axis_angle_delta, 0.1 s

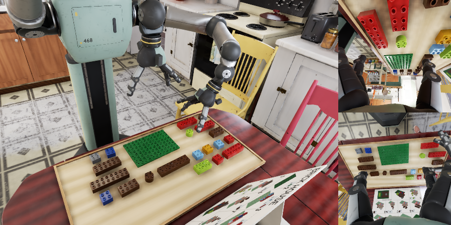R 484 44 1034, 0 0 -100, 0 100 0, 126, tips 0 -76 145, 23 102 129, 0 74 147, -23 102 129. L 512 229 847, -9 -51 -85, 98 -20 2, 126, tips 0 76 145, 23 -103 129, 0 -74 147, -23 -103 129. Base. Camera 1050 -279 1411, -65 47 -60, 55 83 7

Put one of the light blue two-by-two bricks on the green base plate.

right position: 0.0 0.0 0.0; rotation: 0.85 -0.52 0.02 0.1; thumb: 0.0 0.0 0.0; index: 0.0 0.0 0.0; ring: 0.0 0.0 0.0
left position: 1.5 -1.7 -0.1; rotation: 0.96 0.23 0.14 7.3; thumb: 0.0 0.0 0.0; index: 0.0 0.0 0.0; ring: 0.0 0.0 0.0
base: 0.0 0.0 0.0
